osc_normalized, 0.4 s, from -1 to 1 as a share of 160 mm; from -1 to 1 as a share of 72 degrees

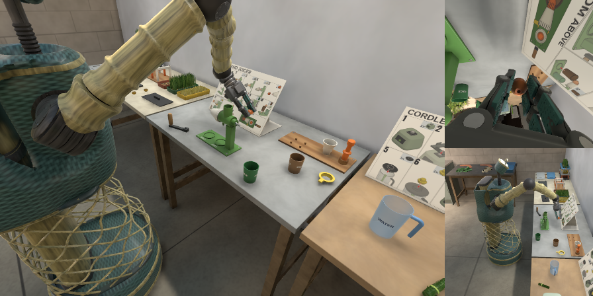R 781 -182 137, 27 -65 -71, 93 -3 38, 25. Base. Camera 116 -908 586, 48 67 -56, 83 -56 3

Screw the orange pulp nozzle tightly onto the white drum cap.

[-0.137, 0.303, 0.034, -0.258, 0.207, 0.208, 0.70, 0.000, 0.000, 0.000]
